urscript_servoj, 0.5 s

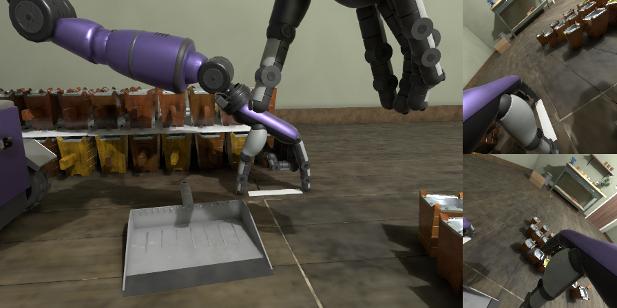R joints 58 15 -50 88 9 -76 49, 901 -104 294, 0 0 -100, 100 0 0, 168, tips 26 -18 216, 37 182 218, 7 183 219, -22 184 213, -49 181 180. L joints 43 3 -16 57 -3 -40 19, 915 264 22, 0 0 -100, -100 -1 0, 108, tips 26 10 217, 26 -173 219, 11 -76 130, -18 -70 116, -37 -68 105. Torso joints 92. Camera 713 -553 333, 10 96 -25, 99 -10 -1
servoj([1.0048, 0.2646, -0.8765, 1.5345, 0.1589, -1.3202, 0.8559]) # right
rq_move(0) # right
set_thumb([0.026, -0.018, 0.216]) # right
set_index([0.037, 0.182, 0.218]) # right
set_middle([0.007, 0.183, 0.219]) # right
set_ring([-0.022, 0.184, 0.213]) # right
set_little([-0.049, 0.181, 0.180]) # right
servoj([0.7434, 0.0579, -0.2834, 0.9869, -0.0552, -0.7016, 0.3386]) # left
rq_move(91) # left
set_thumb([0.026, 0.010, 0.217]) # left
set_index([0.026, -0.173, 0.219]) # left
set_middle([0.011, -0.076, 0.130]) # left
set_ring([-0.018, -0.070, 0.116]) # left
set_little([-0.037, -0.068, 0.105]) # left
set_torso([0.092])

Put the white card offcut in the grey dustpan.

servoj([0.7430, 0.0575, -0.2831, 0.9830, -0.0571, -0.6963, 0.3400]) # left
rq_move(127) # left
set_thumb([0.026, -0.002, 0.218]) # left
set_index([0.026, -0.161, 0.220]) # left
set_little([-0.037, -0.068, 0.104]) # left
